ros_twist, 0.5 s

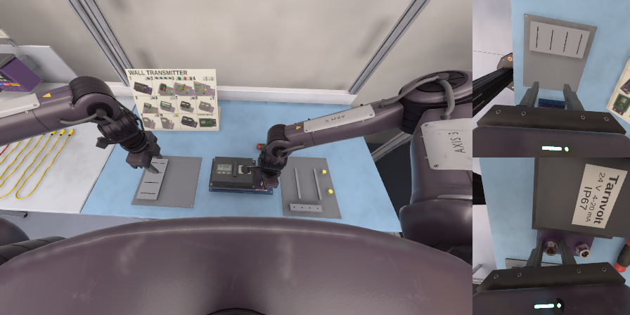R 363 -117 52, 0 0 -100, 99 17 0, 32. L 384 289 185, 0 -1 -100, 100 1 0, 50. Base. Head 0 60. Camera 122 2 692, 49 0 -87, 0 -100 0

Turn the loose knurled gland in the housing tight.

right_twist: {linear: {x: -0.001, y: -0.001, z: 0.000}, angular: {x: 0.00, y: 0.00, z: 0.03}}
right_gripper: {position: 0.000}
left_twist: {linear: {x: 0.000, y: 0.000, z: 0.000}, angular: {x: 0.00, y: 0.00, z: 0.00}}
left_gripper: {position: 0.050}
cmd_vel: {linear: {x: 0.000, y: 0.000}, angular: {z: 0.000}}
head: {pan: 0.00, tilt: 0.00}
